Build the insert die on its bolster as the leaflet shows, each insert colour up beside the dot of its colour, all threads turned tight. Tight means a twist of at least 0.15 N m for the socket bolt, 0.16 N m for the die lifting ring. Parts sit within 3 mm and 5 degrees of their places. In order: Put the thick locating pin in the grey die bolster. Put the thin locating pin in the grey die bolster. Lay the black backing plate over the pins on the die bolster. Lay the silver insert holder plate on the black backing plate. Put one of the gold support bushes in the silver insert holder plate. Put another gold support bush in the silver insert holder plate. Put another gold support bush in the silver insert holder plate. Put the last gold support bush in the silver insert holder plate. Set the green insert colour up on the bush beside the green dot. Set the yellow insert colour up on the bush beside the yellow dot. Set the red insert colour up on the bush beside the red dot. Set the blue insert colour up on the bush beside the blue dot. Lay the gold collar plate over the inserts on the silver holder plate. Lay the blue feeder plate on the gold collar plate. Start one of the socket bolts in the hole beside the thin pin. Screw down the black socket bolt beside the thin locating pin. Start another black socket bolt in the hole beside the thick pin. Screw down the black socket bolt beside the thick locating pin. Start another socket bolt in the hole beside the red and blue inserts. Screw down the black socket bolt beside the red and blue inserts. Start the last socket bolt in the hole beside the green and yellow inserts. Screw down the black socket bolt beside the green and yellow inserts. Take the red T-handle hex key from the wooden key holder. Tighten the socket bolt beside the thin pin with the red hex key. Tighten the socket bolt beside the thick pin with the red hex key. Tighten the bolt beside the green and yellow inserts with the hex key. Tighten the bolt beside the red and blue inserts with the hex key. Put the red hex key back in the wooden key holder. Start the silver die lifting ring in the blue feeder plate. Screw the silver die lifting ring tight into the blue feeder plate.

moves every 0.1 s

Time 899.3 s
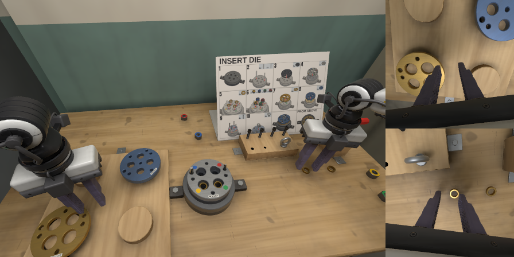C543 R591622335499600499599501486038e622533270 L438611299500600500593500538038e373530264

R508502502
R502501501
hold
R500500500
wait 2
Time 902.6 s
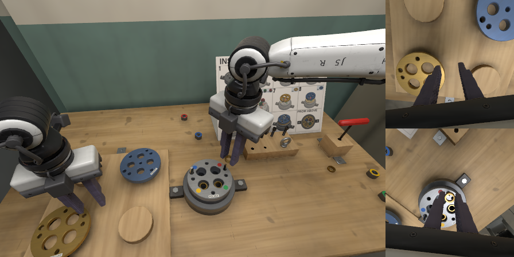C543 R522599324501600500566499425021e588517293 L438611299500600500593500538038e373530264

R478525497500507501500
R490524499
R497517500501501500500
R501508500
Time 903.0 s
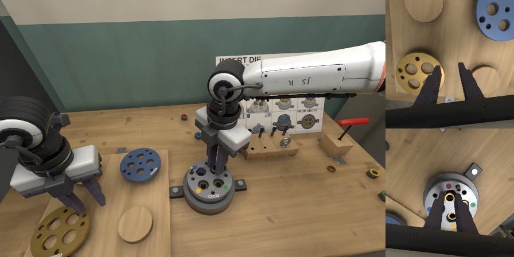C543 R516608324500600499561499421021e582521296 L438611299500600500593500538038e373530264

R501503500
hold
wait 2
R500499500500500500510
R500499500500500500509
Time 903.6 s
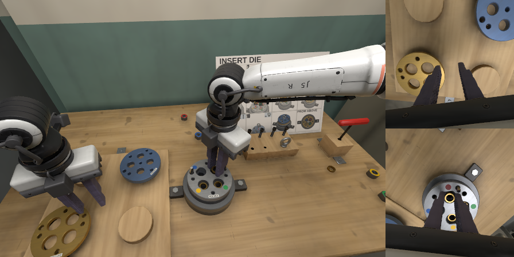C543 R516609324500600500561500421021e583522296 L438611299500600500593500538038e373530264

R500499500
hold
hold
hold
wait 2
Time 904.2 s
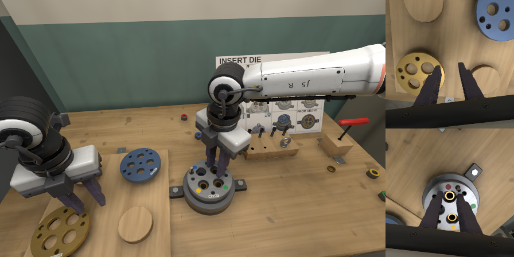C543 R516609324500600500561500421030e583521296 L438611299500600500593500538038e373530264

R501491500500500500508
R504482501500499500500
R516477502500496500500
R530479503500493500500
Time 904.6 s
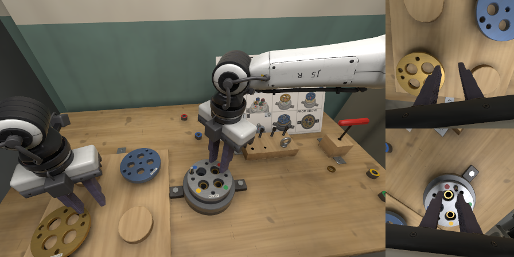C543 R519602324500600500563500422030e586519294 L439611299500600500593500538038e373530264

R546489506500490500500
R559502508499487500500e542504480
R566512509499485500500e544509476
R567516508500484500500e541512474
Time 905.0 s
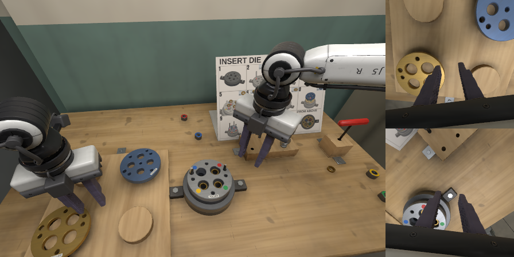C543 R543602328500600500576500435038e604520285 L438611299500600500593500538038e373530264

R567519508500484499500e536513474
R568522509500484499500
R568524509500484499500
R568524509500484499500
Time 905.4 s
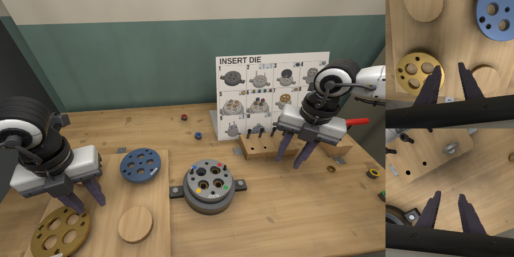C543 R573611331500600500589500455038e618527274 L438611299500600500593500538038e373530264

R568522509500484499500
R567519509500484500500e514509482
R562515508501485500500
R554511507501487499500
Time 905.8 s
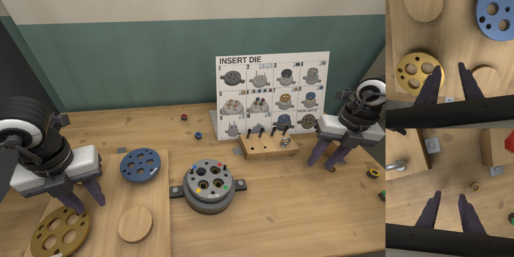C543 R602619335499600500597501477038e625532266 L438611299500600500593500538038e373530264

R539508505500491499500
R524505504500494499500
R511502502
R502501501
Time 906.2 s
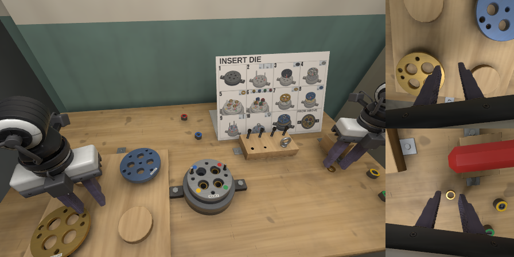C543 R614622337500600500599500487038e626534265 L438611299500600500593500538038e373530264

hold
hold
R500500500
hold
R500501500
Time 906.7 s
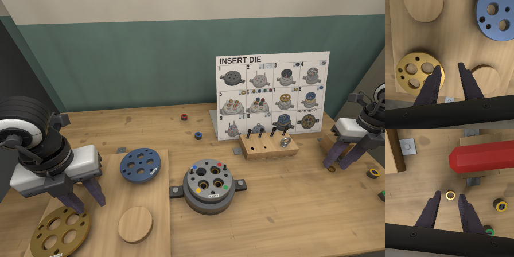C543 R614622337500600500599500487038e626534266 L438611299500600500593500538038e373530264

R501504499
R502507499
R502509500
R501509500500500500462
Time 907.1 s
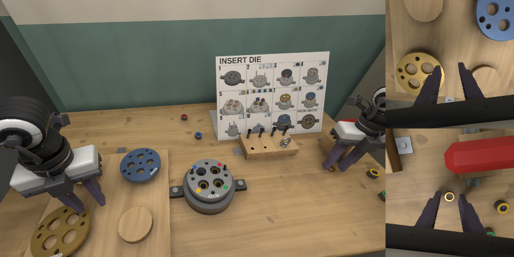C543 R614625337500600500599500487038e625535266 L438611299500600500593500538038e373530264

R500506500
hold
hold
hold
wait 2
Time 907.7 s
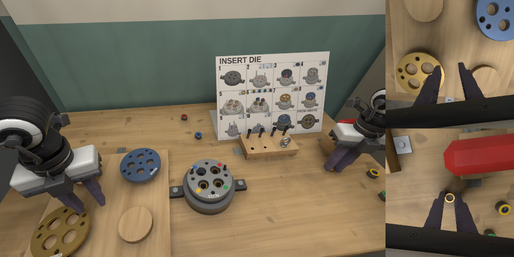C543 R614626337500600500599500487021e625536266 L438611299500600500593500538038e373530264

R499492500
R497482500500501500500
R488468499500503500500
R476458497500505500500e501482496
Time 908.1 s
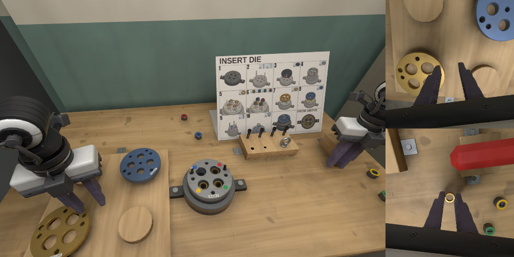C543 R612618336500600500599500485021e626533265 L438611299500600500593500538038e373530264

R460453495500508500500e498479500
R447455493499511500500e494481505
R439466492499512500500e489483512
R435479492499513501500e485485517
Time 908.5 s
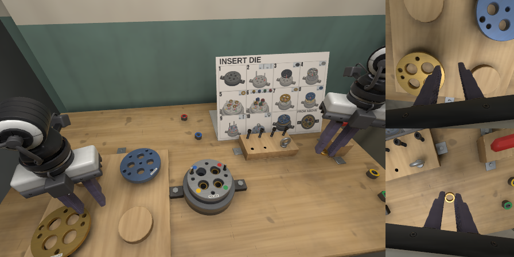C543 R591600334501600501595499470021e624525267 L438611299500600500593500538038e373530264

R434490491499514501500e482488520
R434497492500514501500e478492524
R434500492500514501500e474492526
R434500492500514501500e470492527
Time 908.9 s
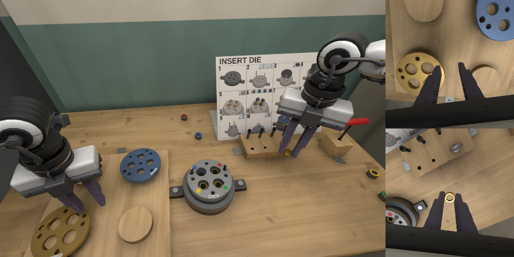C543 R565598330501600500588499453021e614520277 L438611299500600500593500538038e373530264

R434500492500514501500e465492527
R434501491500514501500
R435500492500514501500
R435500492500514501500
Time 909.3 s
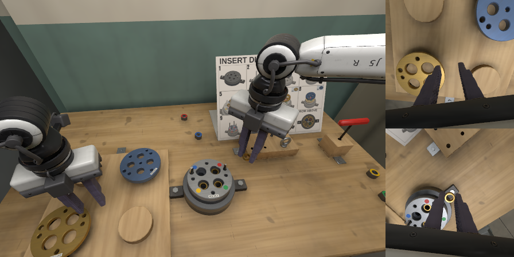C543 R536598326501600500577499436021e596517289 L438611299500600500593500538038e373530264

R439502493500513501500
R445506493500511501500e457498515
R459516495500509501500
R473524497501506500500
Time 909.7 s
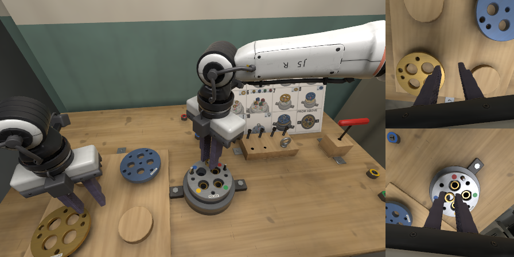C543 R509601323501600499563499422021e577517296 L439611299500600500593500538038e373530264

R487524499
R496517500
R500509500500500501500
R501503500
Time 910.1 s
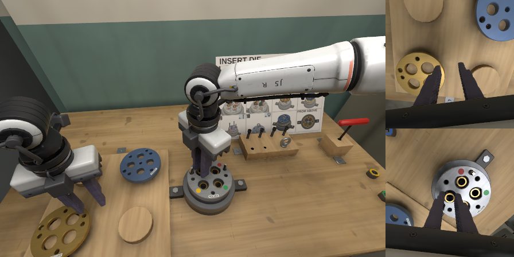C543 R506609322500600500561500421021e574521298 L438611299500600500593500538038e373530264

hold
hold
R500499500500500500510
R500499500500500500509
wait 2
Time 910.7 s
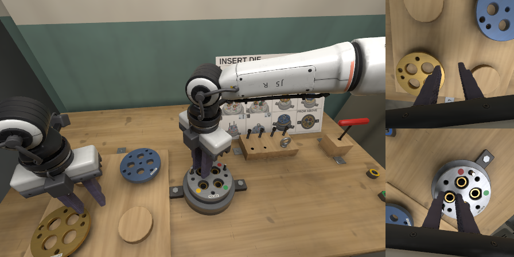C543 R506609322500600500561500421032e574521298 L438611299500600500593500538038e373530264

hold
hold
hold
hold
R501492500500501500512
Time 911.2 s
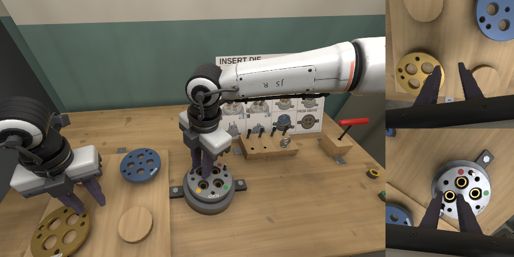C543 R506608322500600500561500420030e574521298 L438611299500600500593500538038e373530264

R504484500500502500500
R513478499500506500500
R525477498500512500500
R541485497500519500500
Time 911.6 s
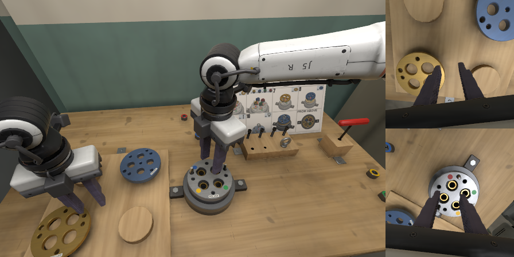C543 R514599322500600501549500413042e580516295 L438611299500600500593500538038e373530264

R553497495500525500500e545492481
R561505495499529500500e547495477
R563507495499531500500
R564508495500531500500
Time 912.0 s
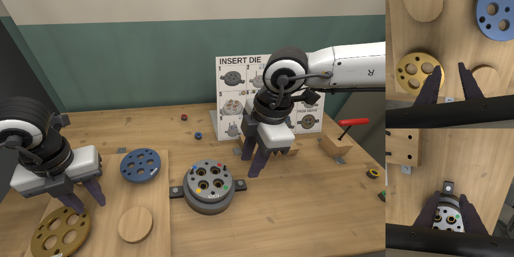C543 R541601320499600500507500400042e601514285 L438611299500600500593500538038e373530264

R564510495500530499500
R564512495499530499500
R564514495499531499500e536510464
R565515495500531499500e532511463
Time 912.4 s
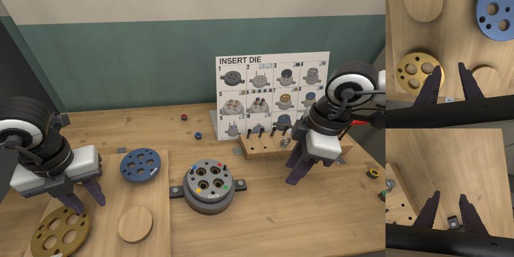C543 R569606318499600500461500408042e620519270 L438611299500600500593500538038e373530264

R564516494500530499500
R564516495500530499500e526521463
R564516495500531499500e521521465
R565514495500531499500
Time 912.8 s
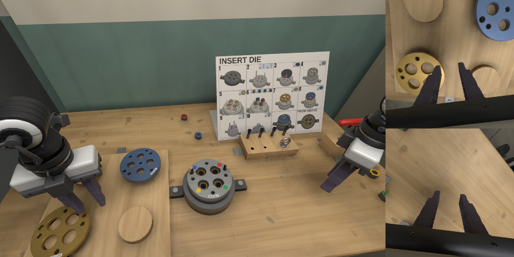C543 R597613316500600500423500436042e631527253 L438611299500600500593500538038e373530264

R564512495500531500500
R564511495500530500500
R563509495500530499500
R558507496499528499500
